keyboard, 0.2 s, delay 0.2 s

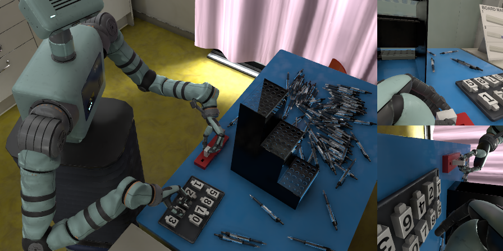R -20 1024 532, 59 72 -37, 53 0 85, 15, tips 13 20 104, 13 59 105, 5 36 62. L 61 1030 769, -43 65 -63, -82 2 57, 9, tips 13 -29 104, 18 -50 105, 3 -50 105. Base. Camera 1081, -1 76 65, 100 1 0

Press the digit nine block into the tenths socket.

L> f3 w1 x9 thumb 1 -8 -6 index -1 5 -4 middle 0 3 -2
